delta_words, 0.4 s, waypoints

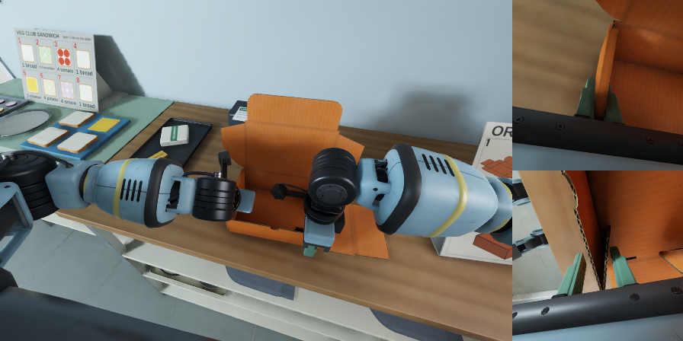R 119 453 223, 0 100 -2, 22 2 98, 36. L -49 462 357, 11 78 62, 98 3 -21, 9. Base. Camera 492, 0 71 70, 100 0 0

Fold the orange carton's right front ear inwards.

R left 7 down 1 away 9 tipaway 0 close 29 L left 3 down 10 away 2 tipaway 3 tipleft 2 close 9 B500500500
